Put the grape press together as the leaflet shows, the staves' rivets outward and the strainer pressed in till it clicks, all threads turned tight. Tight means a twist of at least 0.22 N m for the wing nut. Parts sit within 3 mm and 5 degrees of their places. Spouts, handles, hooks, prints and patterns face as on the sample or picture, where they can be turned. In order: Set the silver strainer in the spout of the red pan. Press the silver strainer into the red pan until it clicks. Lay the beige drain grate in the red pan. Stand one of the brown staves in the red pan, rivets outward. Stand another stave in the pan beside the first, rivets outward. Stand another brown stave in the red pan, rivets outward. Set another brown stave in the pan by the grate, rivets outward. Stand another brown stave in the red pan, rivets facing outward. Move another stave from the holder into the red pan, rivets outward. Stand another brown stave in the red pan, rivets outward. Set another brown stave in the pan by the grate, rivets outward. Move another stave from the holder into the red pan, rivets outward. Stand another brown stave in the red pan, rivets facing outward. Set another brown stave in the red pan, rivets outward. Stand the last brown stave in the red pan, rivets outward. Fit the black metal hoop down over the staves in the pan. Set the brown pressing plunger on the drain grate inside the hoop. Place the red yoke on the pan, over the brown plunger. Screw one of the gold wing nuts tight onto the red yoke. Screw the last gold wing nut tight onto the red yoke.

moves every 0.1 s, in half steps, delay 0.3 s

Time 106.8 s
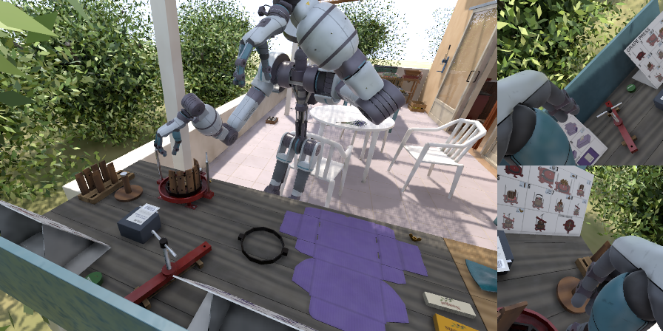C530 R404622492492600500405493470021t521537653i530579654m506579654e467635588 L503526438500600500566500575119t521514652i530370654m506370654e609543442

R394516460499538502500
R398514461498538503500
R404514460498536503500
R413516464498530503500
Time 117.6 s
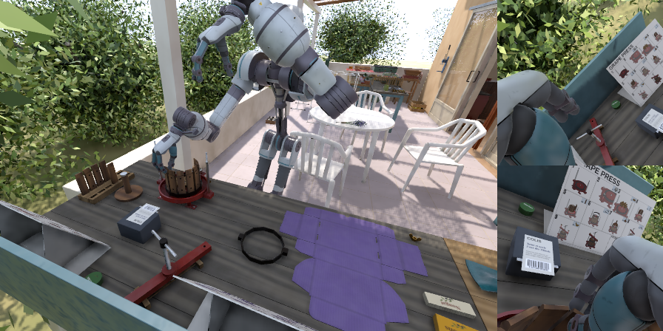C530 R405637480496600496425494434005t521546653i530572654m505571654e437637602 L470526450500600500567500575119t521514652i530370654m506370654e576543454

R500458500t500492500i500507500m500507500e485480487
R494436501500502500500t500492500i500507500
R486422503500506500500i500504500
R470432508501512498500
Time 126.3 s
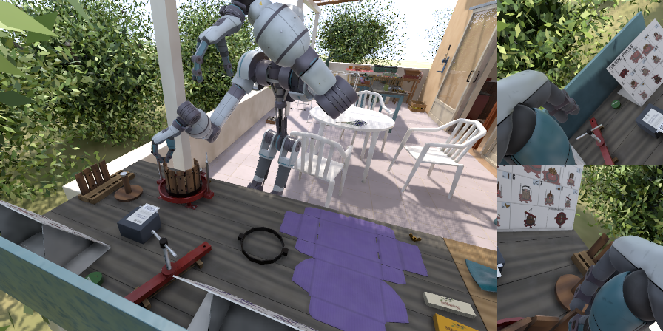C530 R401630488492600500403492477002t522547653i529571654m506569654e439634594 L470526450500600500567500575119t521514652i530370654m506370654e576543454

R500522500
R500512500
hold
hold
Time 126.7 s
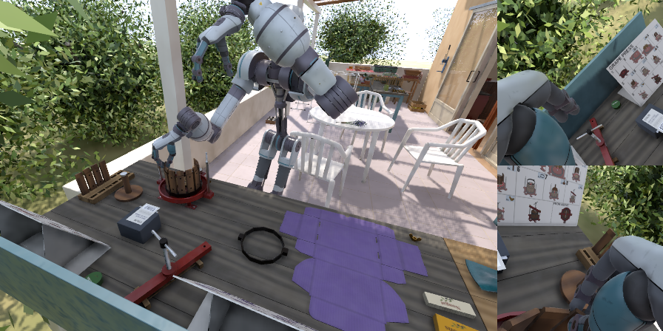C530 R401636488492600500403492477002t522547653i529571654m506569654e440637596 L470526450500600500567500575119t521514652i530370654m506370654e576543454

Rt500515495
hold
hold
R500502500
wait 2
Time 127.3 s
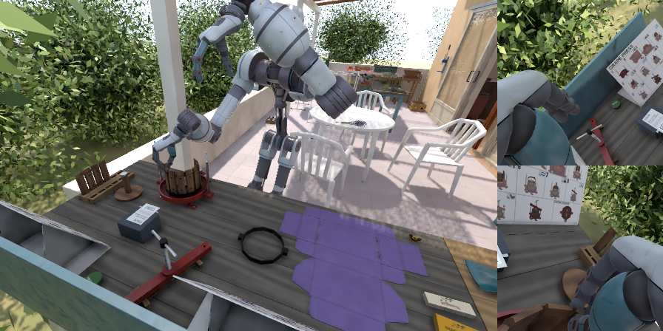C530 R401638488492600500403492477002t521547653i529570654m506569654e441637597 L470526450500600500567500575119t521514652i530370654m506370654e576543454

Rt500507498i500495499m500497499
R500500500t501500500i500499500m500499500
Rt500499500i500501500m500501500
R498500499
R498498499t500500499i500501500m500502500
R500494500t500499500i500501500
R500478500t500495500i500505500m500506500
R500458500t500492500i500508500m500508500
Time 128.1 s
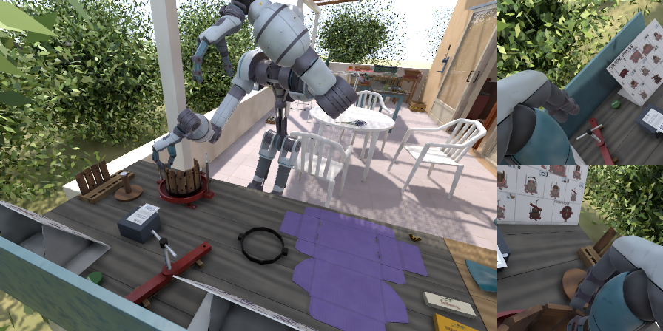C530 R401638488492600500403492477006t521545653i529572654m506570655e441637597 L470526450500600500567500575119t521514652i530370654m506370654e576543454

R496436499
R488426499500502500500t500496500i500503500e474468475
R470430501500506500500
R448446501497508501500
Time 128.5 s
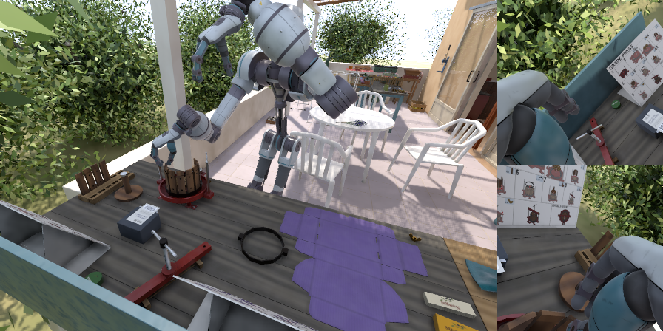C530 R401632488492600500403492477018t521539653i529578654m505577655e440636595 L470526450500600500567500575119t521514652i530370654m506370654e576543454

R424470501497512501500
R403488503496516499500
R391498503496518499500
R388502503494518501500
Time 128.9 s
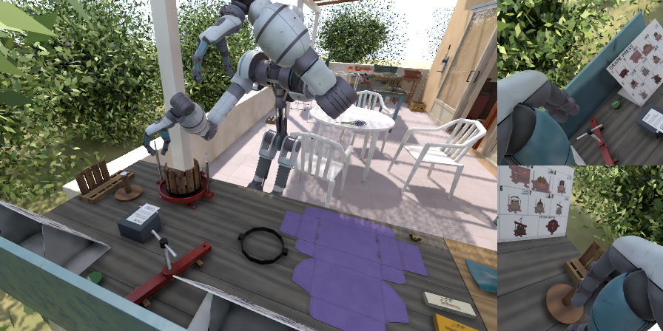C530 R393618488492600499402492481022t521536653i529579654m505579655e435629590 L470526450500600500567500575119t521514652i530370654m506370654e576543454

R388502500493520503500e471466497
R387502502493520503500
R387500502493520503500
R388504503494518501500
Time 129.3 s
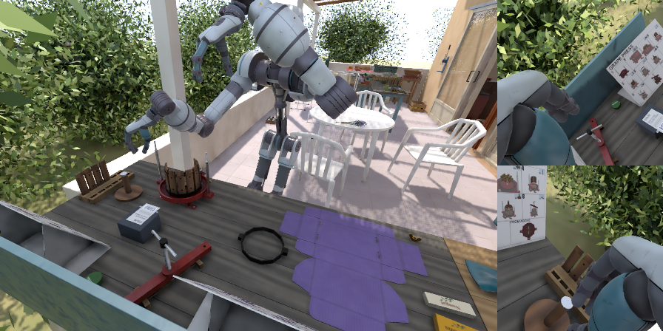C530 R371618488493600497400492494022t521536653i529579654m505579655e430623588 L470526450500600500567500575119t521514652i530370654m506370654e576543454

R387504502493518503500
R387500502493520503500
R387502502493520503500
R388502500494520505500
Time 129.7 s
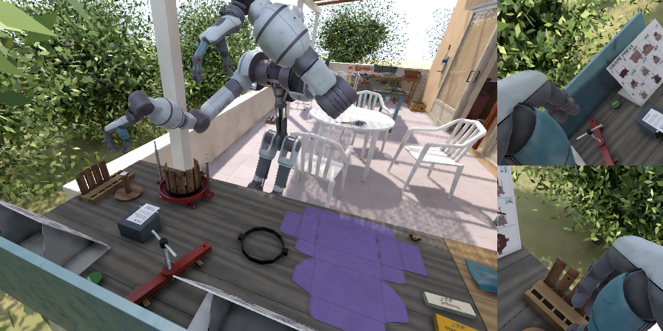C530 R350618489492600495401493507022t521536653i529579654m505579655e424615586 L470526451500600500567500575119t521514652i530370654m506370654e576543454

R387502502494520505500
R391502503494518505500
R402504501495514504500
R418512499497510505500
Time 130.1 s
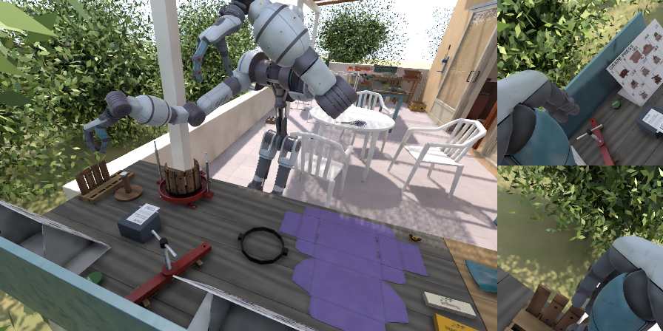C530 R323618489490599492403492523022t521536653i529579654m505579655e419602580 L470526450500600500567500575119t521514652i530370654m506370654e576543454

R442528499498506503500
R467546499498504503500
R486552500
R496544499
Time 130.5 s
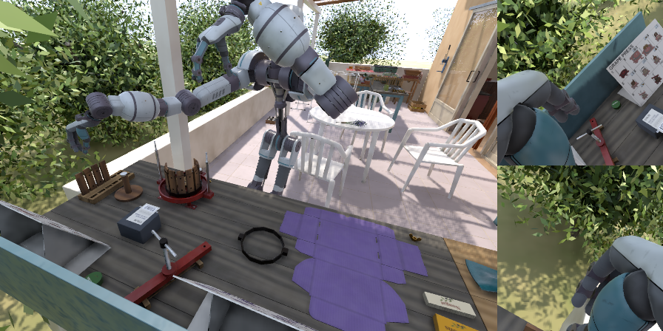C530 R304620489489599490406492532022t521537653i529579654m505579655e414583572 L470526450500600500567500575119t521514652i530370654m506370654e576543454

R498526499
hold
hold
hold
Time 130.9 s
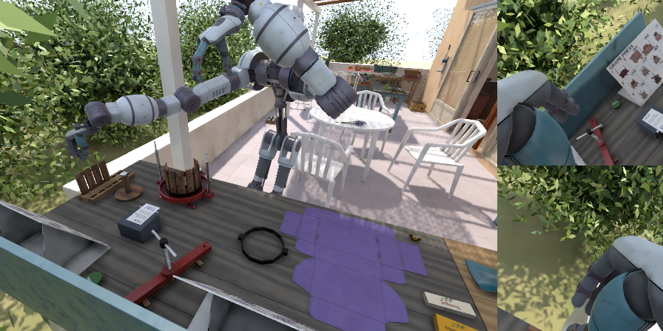C530 R301629489488599490406492533022t521537653i529579654m505579655e415578569 L470526450500600500567500575119t521514652i530370654m506370654e576543454

R504514501
R504528501
R503544502
R500548500
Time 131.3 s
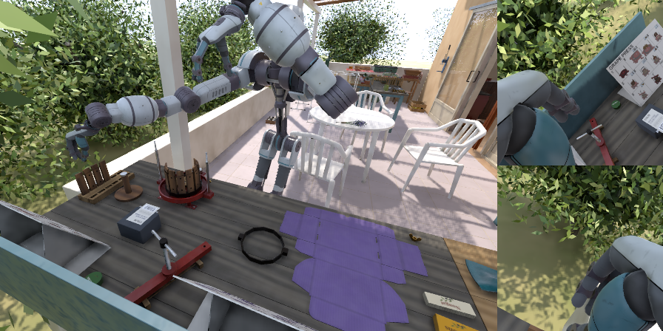C530 R301630489487599490406491533022t521537653i529579654m505579655e415578569 L470526451500600500567500575119t521514652i530370654m506370654e576543454

R500554500
R501552498t500501500m500497499
R501542498t500504500i500496500m500494499e505478482
R500530500e505472482
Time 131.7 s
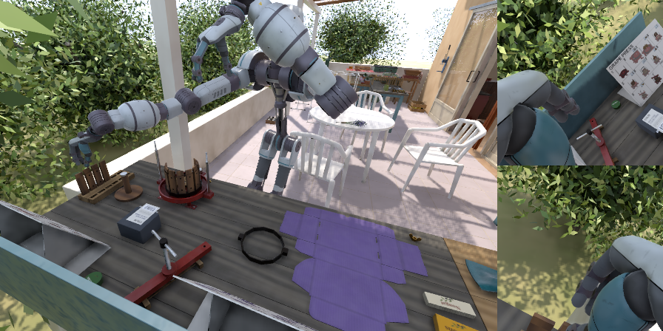C530 R302639490487599490406492533022t521537653i529579654m505579655e416580569 L470526450500600500567500575119t521514652i530370654m506370654e576543454

R499518502t500504500m500496500e504480488
Rt500503500i500496500m500496500e502490494
Rt500503500i501496500m500496500e500498500
Rt500503500i501496500m500496500e500500500
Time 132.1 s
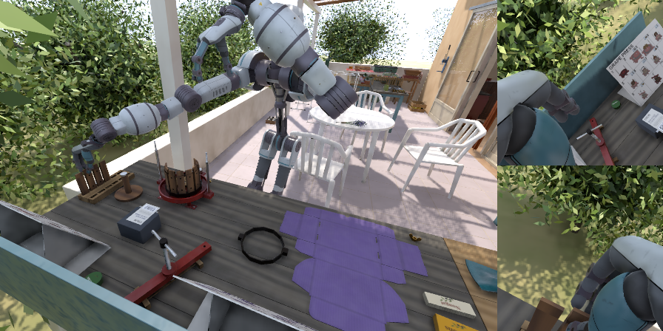C530 R302648490487599490406491533014t521540653i529576654m505574654e417575565 L470526450500600500566500575119t521514652i530370654m506370654e576543454

R500498500t500503500i500496500m500496500e502500501
R501500498500498500500t500503500i500496500m500496500e502500501
Rt500499500i500495500m500498500
Rt500502499i500499499
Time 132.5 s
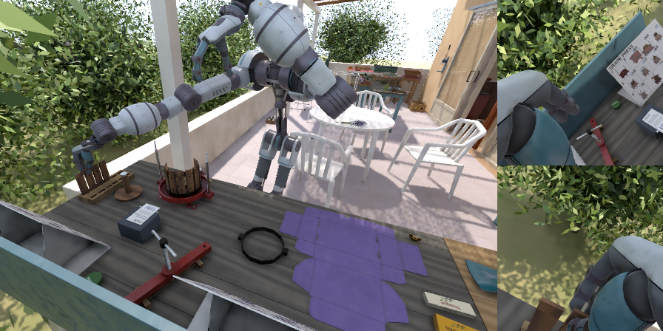C530 R302647490487599490406491533007t522543653i530572654m505569654e417574564 L470526451500600500567500575119t521514652i530370654m506370654e576543454

Rt501509497i500496498m501498499
Rt501516495i499494497m501496498
R500490500t501517495i499491497e496520509
R500472500m500495498e491538523
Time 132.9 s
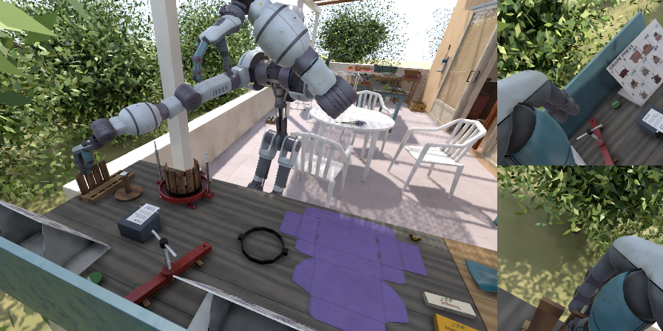C530 R302647489487599490406491533005t522543653i530569654m505568655e418574564 L470526450500600500567500575119t521514652i530370654m506370654e576543454

R499448502m500495497e488540528
R499422502e487526525
R504402501500498500500t502514495e486518524
R512394501500494500500
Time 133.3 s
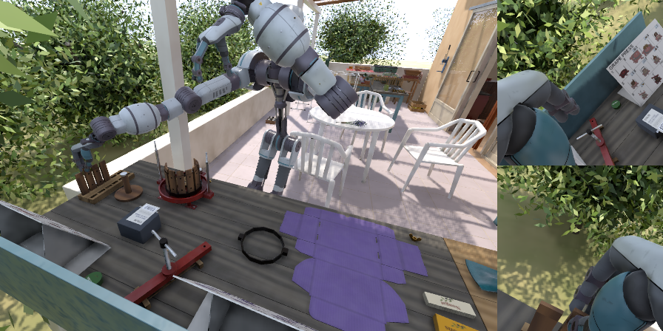C530 R302644489487599490406491533002t522545653i529569654m506568655e417578567 L470526450500600500567500575119t521514652i530370654m506370654e576543454

R523396502501488498500
R538400497501480498500
R556410497500472500500
R574426498500468500500
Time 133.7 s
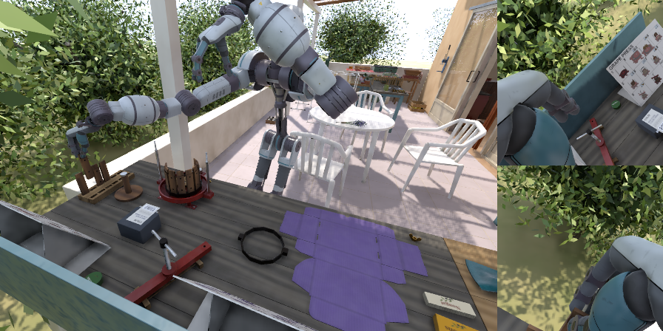C530 R303624490487599489405491530002t522546652i529569654m506568654e414584572 L470526450500600500567500575119t521514652i530370654m506370654e576543454

R590444497501466498500
R599458493501466498500
R606476491501466498500
R609486490499466497500e514552532
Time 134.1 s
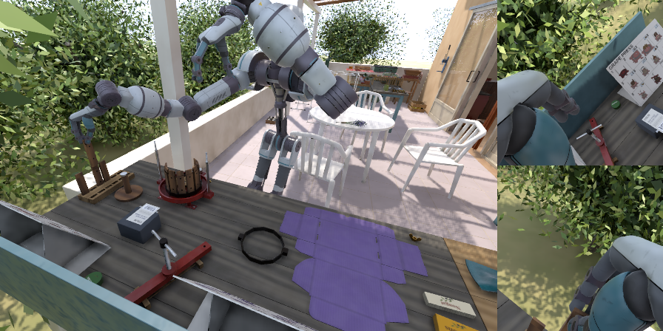C530 R314607489488598487401490513002t522546652i529569654m506568654e413594580 L470526450500600500567500575119t521514652i530370654m506370654e576543454

R611492491499464497500
R609492493501464498500
R609496493502466497500
R609494493501466496500
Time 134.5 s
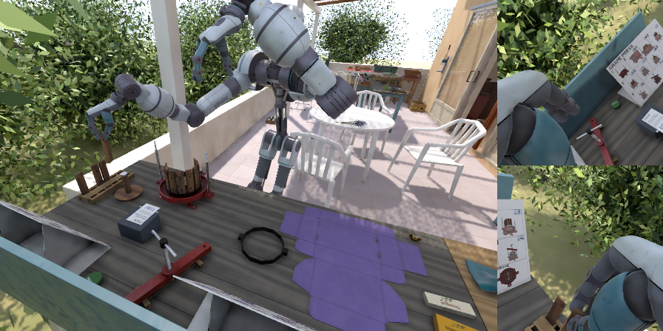C530 R339600487492598485401490486002t522546652i529569654m506568654e416606587 L470526450500600500567500575119t521514652i530370654m506370654e576543454

R611494491499464497500
R609494493501464498500
R609494497501466498500
R610492503499466497500e513524514
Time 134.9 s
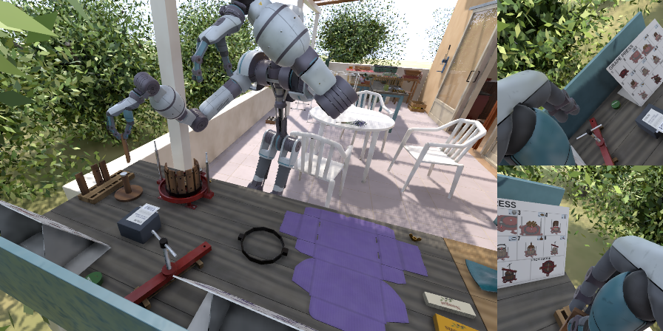C530 R362599486496599483408490462002t522546652i529569654m506568654e420615592 L470526450500600500567500575119t521514652i530370654m506370654e576543454

R610496510501466496500
R608492516501464498500
R606492527501464498500
R600494538499464497500
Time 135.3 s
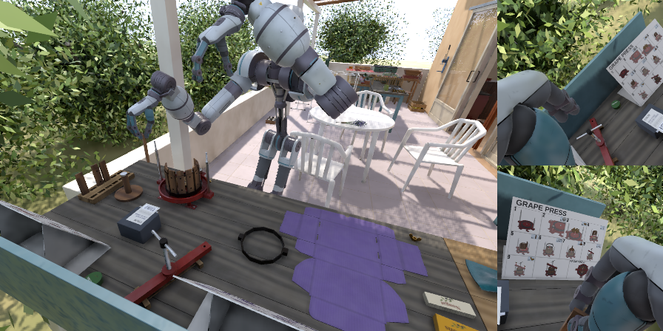C530 R383598486499599483418490443002t522546652i529569654m506568654e424621595 L470526450500600500567500575119t521514652i530370654m506370654e576543454

R594498550501466496500
R585500564502466497500
R574512566501468498500
R563534560501470498500
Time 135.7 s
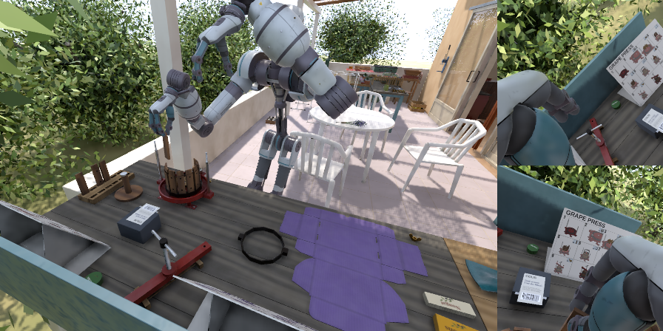C530 R408596493504599484438490422002t522546652i529569654m506568654e427627599 L470526450500600500567500575119t521514652i530370654m506370654e576543454

R549560549502476497500
R535582534502480497500
R522596520499486497500
R510598510
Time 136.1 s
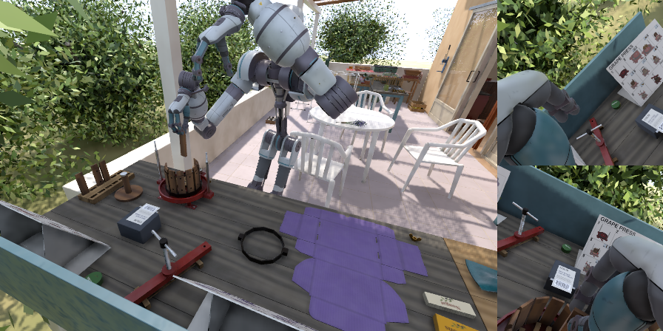C530 R421599505507599485454490412002t522546652i529569654m506568654e429634610 L470526451500600500567500575119t521514652i530370654m506370654e576543454

R502582504501498498500t501514496i500490496
R500560500
R500538500
R500518500
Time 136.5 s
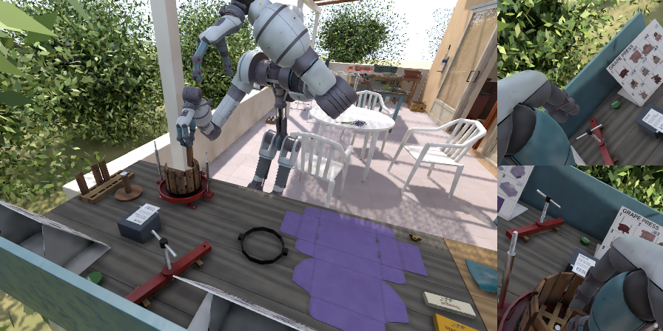C530 R427617510509599486463491407002t522546652i529569654m506568654e436644625 L470526450500600500567500575119t521514652i530370654m506370654e576543454

hold
hold
hold
R501512498504494498500
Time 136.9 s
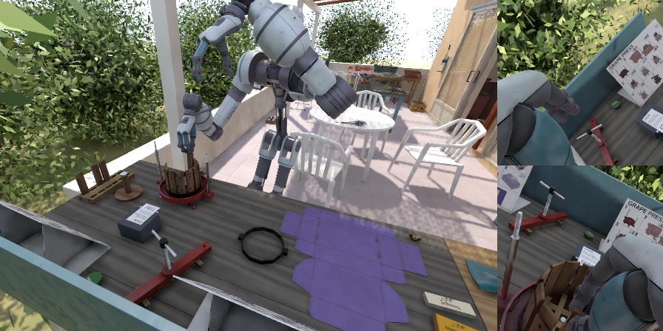C530 R427626510510599487464491407002t522545653i530569654m506568654e439647630 L470526450500600500567500575119t521514652i530370654m506370654e576543454

R504522498508488496500
R502530497
R500530500
R500532500
R502530501
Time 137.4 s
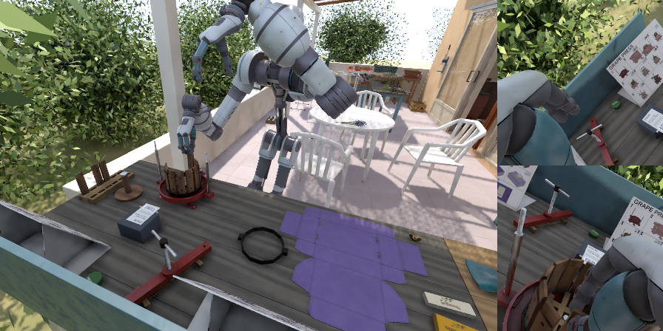C530 R427628510512599490468494406002t522545653i530569654m506568654e438646629 L470526451500600500567500575119t521514652i530370654m506370654e576543454

R500528500
R499522502
R500514500
R500504500
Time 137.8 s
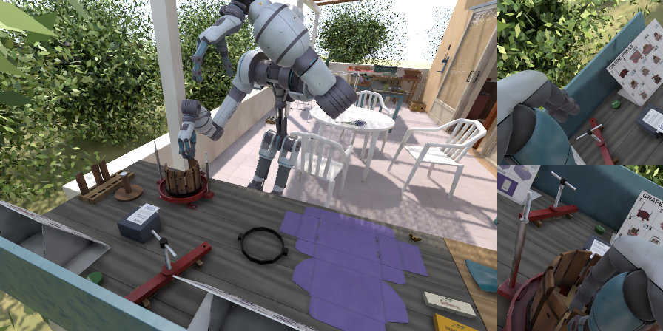C530 R428635510512599491469495405002t522545653i530569654m506568654e440648632 L470526450500600500567500575119t521514652i530370654m506370654e576543454

hold
hold
Rt501511497i500494498m500496499
R500502500t500504499i500498499m500499499
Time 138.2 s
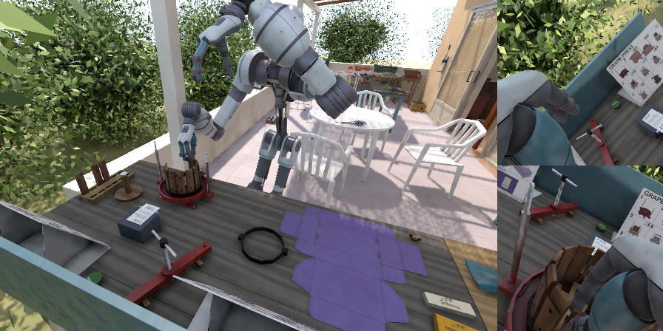C530 R427638510512599491469495405002t522545653i530569654m506568654e441648634 L470526451500600500567500575119t521514652i530370654m506370654e576543454

R500500500t500499500i500501500m500501500
hold
Rt500499500m500501500
R500494500t500499500i500501500
R500478500t500497500i500503500m500503500
R500460500t500493500i500508500m500508500
R498434499m500509500
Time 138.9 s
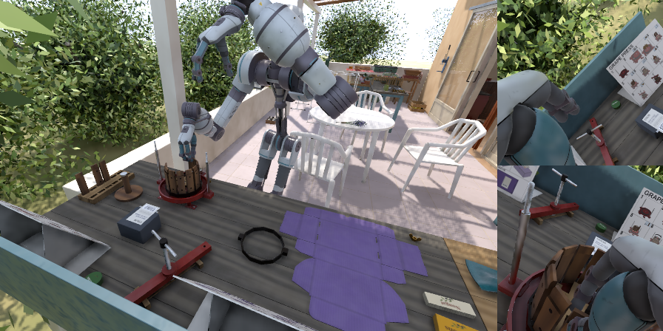C530 R427638510512599491469495405006t521543653i530570654m506569654e441648633 L470526450500600500567500575119t521514652i530370654m506370654e576543454

R496416499500502500500t500496500e474476453
R487402498500508500500
R474402499502514501500
R452412496501524503500
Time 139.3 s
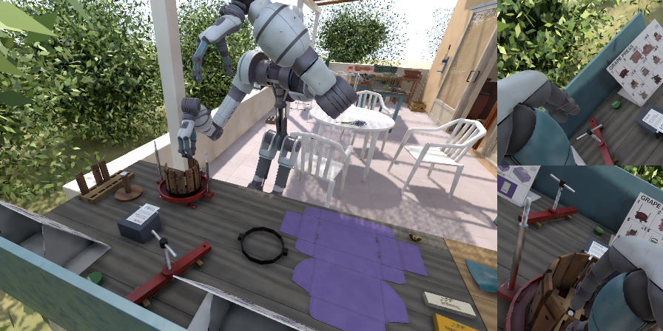C530 R427630510512599491468495405018t521538653i530577654m506576654e438646630 L470526451500600500567500575119t521514652i530370654m506370654e576543454

R431432494501530503500
R417458494502534501500
R407474494502536504500
R402490493502536504500
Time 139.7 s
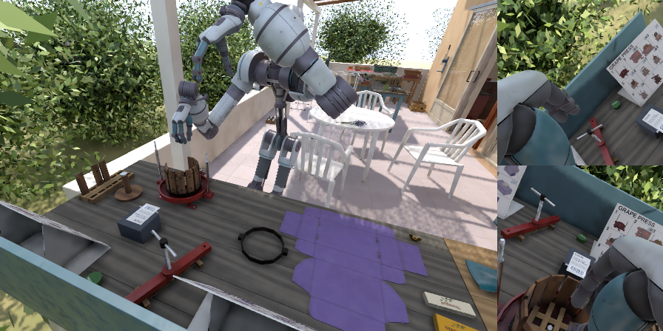C530 R422610509510599489459494409022t521537653i530579654m506579654e431639619 L471526450500600500567500575119t521514652i530370654m506370654e576543454

R401498492501536506500
R400504489501538506500
R399504491502538504500
R399504491502538504500
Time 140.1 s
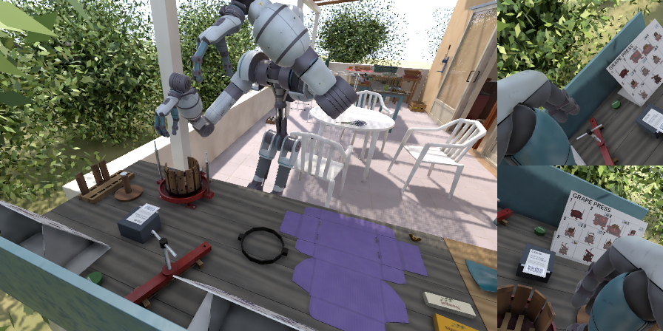C530 R403603508506599489437495422022t521537653i530579654m506579654e425632614 L470526450500600500567500575119t521514652i530370654m506370654e576543454

R399504491503538507500
R401504492503538507500
R401504492504536505500
R400506489502536504500
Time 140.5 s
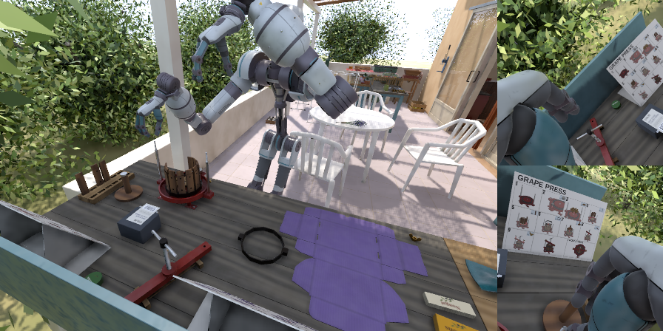C530 R384603506502599489421495439022t521537653i530579654m506579654e422627610 L470526450500600500567500575119t521514652i530370654m506370654e576543454

R400506489502538504500
R400504489504538505500
R400504489504536505500
R399504488504536505500
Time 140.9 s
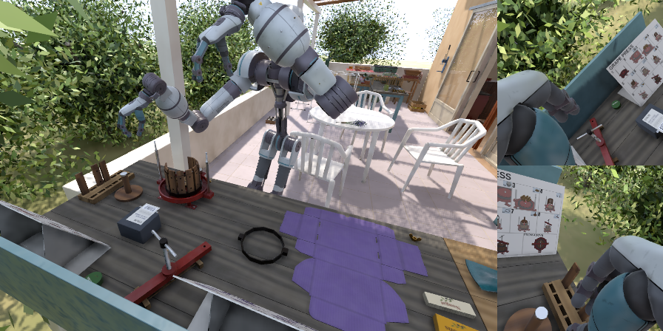C530 R363604505497600491408494462022t521537653i530579654m506579654e418621604 L470526450500600500567500575119t521514652i530370654m506370654e576543454

R399506491505538503500
R400504489505538503500
R400506489502536504500e483426451
R402516491502534504500
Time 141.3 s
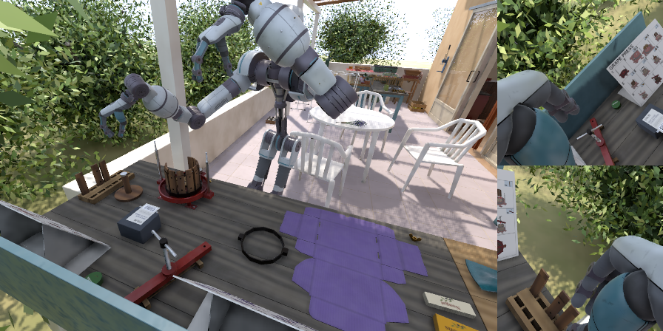C530 R339604503494600495401493492022t521537653i530579654m506579654e415611595 L470526450500600500566500575119t521514652i530370654m506370654e576543454

R408530490502532504500
R426554490503526502500
R446570494502520504500
R469586496502512504500
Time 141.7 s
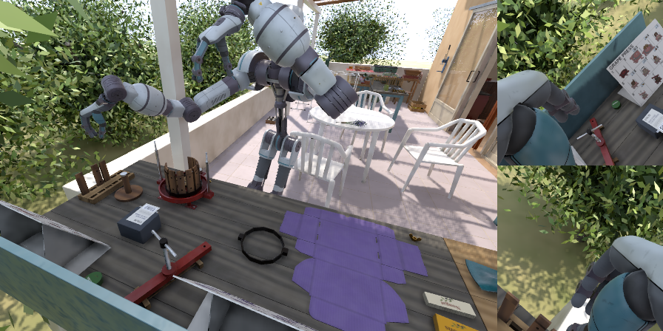C530 R318606501493600500402493518022t521537653i530579654m506579654e411595584 L470526450500600500566500575119t521514652i530370654m506370654e576543454

R484588499
R496574499
R499552502
R500526500499500502500
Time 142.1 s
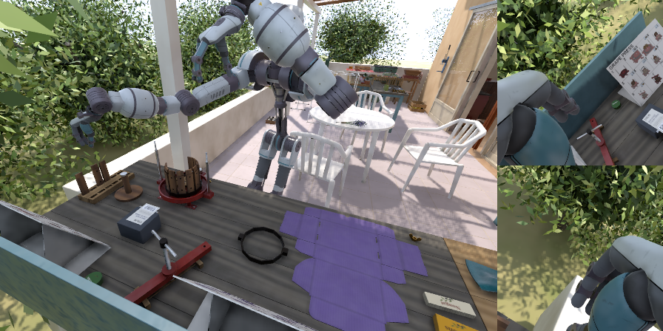C530 R306619500493600503406492533022t521537653i530579654m506579654e412584575 L470526450500600500566500575119t521514652i530370654m506370654e576543454

R500510500
hold
hold
R497514498
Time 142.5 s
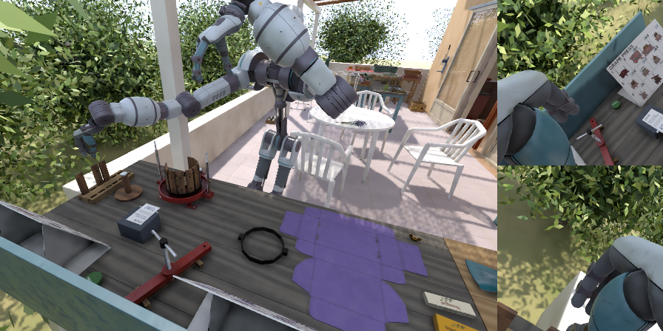C530 R306630500492600503406491533022t521537653i530579654m506579654e414587575 L470526451500600500567500575119t521514652i530370654m506370654e576543454

R495526497
R497542498
R498550499
R500554500
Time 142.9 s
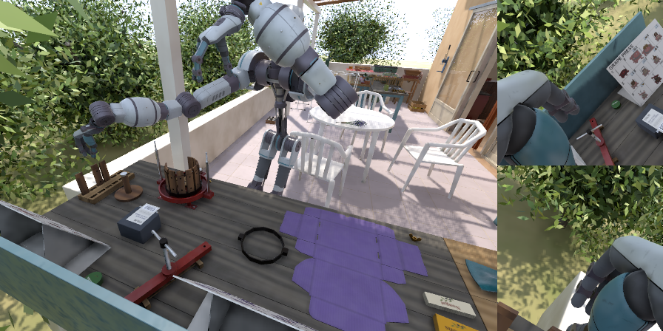C530 R305631500492600503406491533022t521537653i530579654m506579654e414587575 L470526450500600500567500575119t521514652i530370654m506370654e576543454

R501552498t500502500m500499500
R501542498t500505500i500496500m500495500
R500530500t500505500
R500514500t500505500m500495500
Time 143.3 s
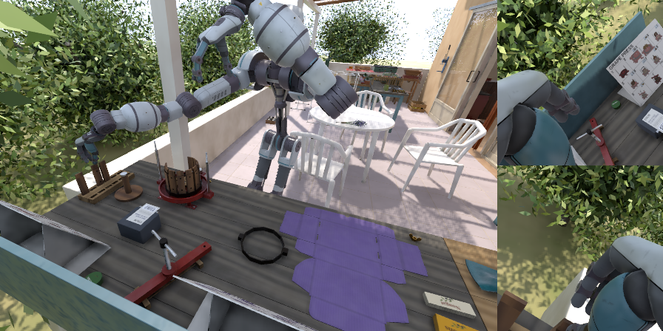C530 R305641500492600503406491533022t521537653i530579654m506579654e415587573 L470526450500600500567500575119t521514652i530370654m506370654e576543454

Rt500504500i500496500m500495500
Rt500504500i500496500m500495500
Rt500504500i500496500m500495500
Rt500504500i500496500m500495500
